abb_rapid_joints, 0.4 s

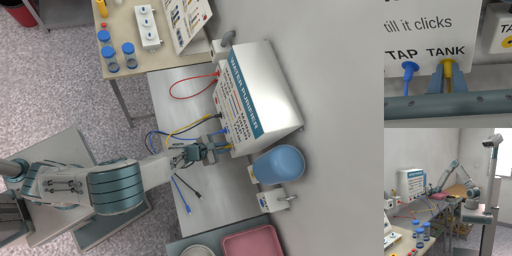R joints 43 40 29 123 6 -45 158, 649 -184 167, 88 -25 -41, -27 -96 -1, 14. Torso joints 536. Base. Camera 336 -258 1033, 25 23 -94, 84 -53 10
MoveAbsJ [42.7,39.9,29.3,123.2,6.0,-45.1,158.1], vmax, fine, tool0;
g_MoveTo 13.5;
Set_torso [536.2];
Set_base [0.0,0.0,0.0];

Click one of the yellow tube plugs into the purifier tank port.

MoveAbsJ [42.7,39.7,29.4,123.3,6.1,-45.1,158.1], vmax, fine, tool0;
g_MoveTo 33.2;
Set_base [-0.1,0.0,0.0];
